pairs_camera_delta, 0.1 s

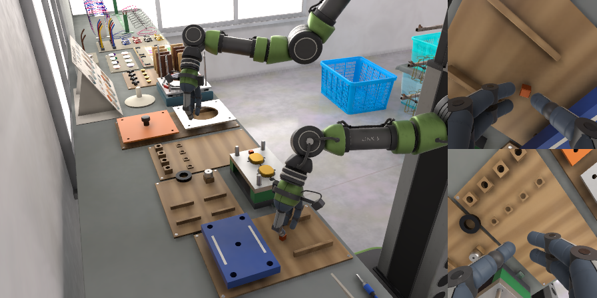R -104 -120 1297, 3 85 52, 26 -51 82, 15, tips 0 -17 146, 12 14 146, -12 15 146. L 157 197 996, 2 80 59, -59 49 -64, 18, tips 0 18 145, 12 -17 146, -12 -17 147. Base. Camera 737, -3 -85 -52

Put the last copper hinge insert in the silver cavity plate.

R: grip=-1 thumb thumb_x=+0 thumb_y=+0 thumb_z=+0 index index_x=+0 index_y=+0 index_z=+0 middle middle_x=+0 middle_y=+0 middle_z=+0 | L: position x=-2 y=+1 z=-3 rotation rx=-0.4 ry=+17.0 rz=+10.0 grip=+1 thumb thumb_x=+0 thumb_y=-1 thumb_z=+0 index index_x=+0 index_y=+0 index_z=+0 middle middle_x=+0 middle_y=+0 middle_z=+0 | base forward=+0 left=+0 turn_left=+0.0
